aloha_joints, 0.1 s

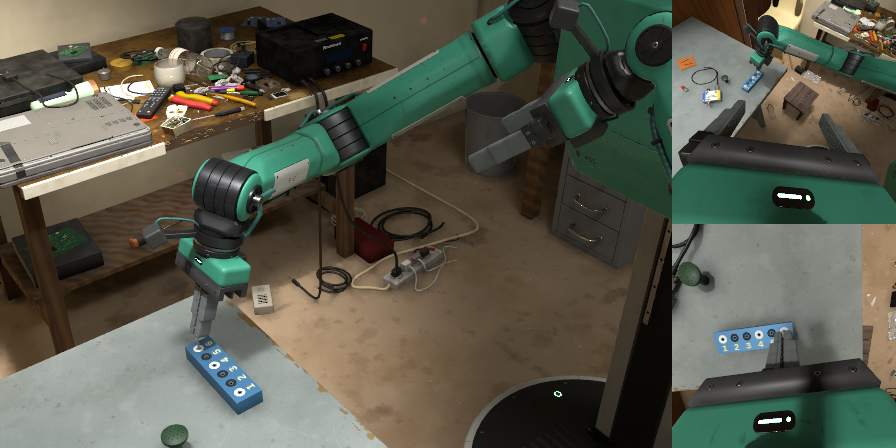R joints 54 28 -45 82 -136 92 29, 736 -223 59, 31 3 -95, 9 -100 0, 2. L joints 70 29 -39 135 -105 90 29, 443 23 368, 39 -67 -63, -88 -47 -5, 110. Torso joints 602. Camera 1064 608 796, -47 -70 -55, -83 56 -1
[1.227, 0.514, -0.685, 2.364, -1.840, 1.563, 0.506, 1.00, 0.936, 0.484, -0.782, 1.434, -2.369, 1.600, 0.502, 0.02, 0.602]

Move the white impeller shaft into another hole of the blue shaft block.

[1.227, 0.514, -0.685, 2.364, -1.840, 1.563, 0.506, 1.00, 0.931, 0.483, -0.785, 1.430, -2.373, 1.592, 0.501, 0.00, 0.602]
